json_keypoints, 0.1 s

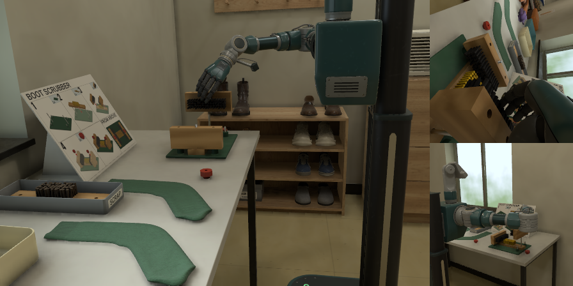R 485 -216 924, 53 5 -85, -3 100 4, 58, tips 15 12 124, 22 87 125, 4 84 125, -12 79 122, -27 80 109. Base. Camera 122 1235 1176, 22 -94 -27, -97 -22 -5
{"arm": {"points": [421.4, -221.8, 1025.6, 486.3, -255.1, 922.6, 484.1, -177.2, 925.6], "thumb": [15.3, 12.0, 124.3], "index": [21.9, 86.5, 125.3], "middle": [4.1, 83.6, 125.3], "ring": [-12.3, 78.5, 121.6], "little": [-27.0, 80.3, 109.4]}, "base": [0.0, 0.0, 0.000]}

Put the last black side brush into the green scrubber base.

{"arm": {"points": [422.1, -222.2, 1023.0, 486.7, -248.3, 920.3, 485.0, -185.1, 922.7], "thumb": [17.7, 46.3, 116.3], "index": [20.5, 62.9, 122.3], "middle": [4.5, 73.8, 123.8], "ring": [-12.4, 79.2, 121.6], "little": [-27.1, 80.1, 109.4]}}
